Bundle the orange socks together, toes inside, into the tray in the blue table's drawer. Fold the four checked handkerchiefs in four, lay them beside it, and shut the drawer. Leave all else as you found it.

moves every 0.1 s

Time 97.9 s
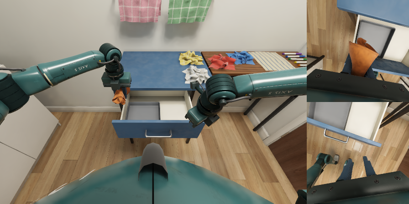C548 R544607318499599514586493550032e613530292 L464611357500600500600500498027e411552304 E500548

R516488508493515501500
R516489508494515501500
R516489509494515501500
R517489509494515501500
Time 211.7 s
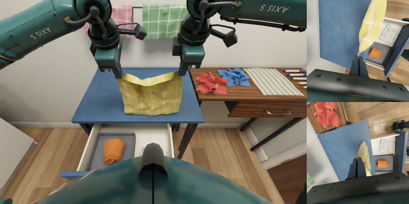C548 R527564340500597525500525403002e597515300 L473566339499597526500526403002e406536303 E500548

hold
hold
hold
hold
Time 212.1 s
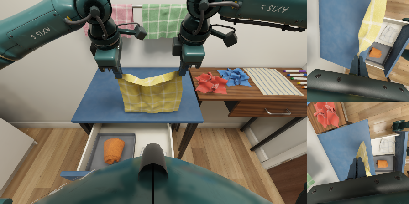C548 R527564340500597525500525403002e597515300 L473566339499597526500526403002e406536303 E500548

hold
hold
hold
hold
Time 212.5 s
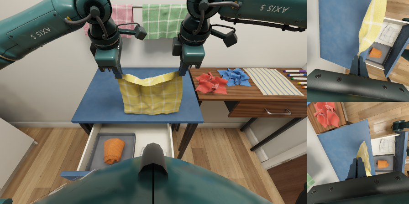C548 R527564340500597525500525403002e597515300 L473566339499597526500526403002e406536303 E500548

hold
hold
hold
hold
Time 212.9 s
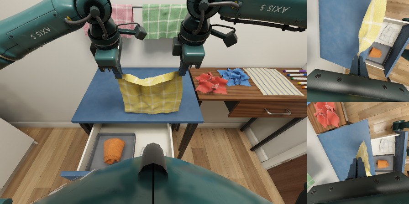C548 R527564340500597525499525403002e597515300 L473566339499597526500526403002e406536303 E500548

hold
hold
hold
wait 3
R502501497 L498503498500500499500
